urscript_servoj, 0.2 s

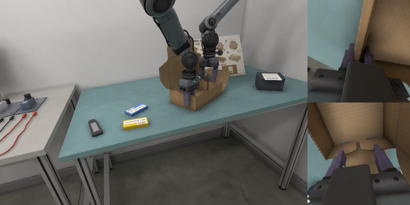R joints 61 22 -112 83 -53 -23 60, 379 -114 85, 1 0 -100, 100 -1 1, 68. L joints 49 23 -104 79 -53 -32 141, 339 121 38, 0 3 -100, 0 -100 -3, 24. Torso joints 658. Base. Camera -117 733 408, 69 -58 -43, -68 -73 -10
servoj([1.0643, 0.3820, -1.9631, 1.4567, -0.9215, -0.4069, 1.0389]) # right
rq_move(72) # right
servoj([0.8488, 0.4005, -1.8120, 1.3808, -0.9220, -0.5584, 2.4594]) # left
rq_move(190) # left
set_torso([0.658])
set_base([0.000, 0.000, 0.0000])

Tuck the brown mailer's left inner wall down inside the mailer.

servoj([1.0582, 0.3799, -1.9665, 1.4497, -0.9159, -0.4051, 1.0348]) # right
rq_move(71) # right
servoj([0.8561, 0.4278, -1.8428, 1.3934, -0.8580, -0.5204, 2.4325]) # left
rq_move(213) # left
set_torso([0.657])
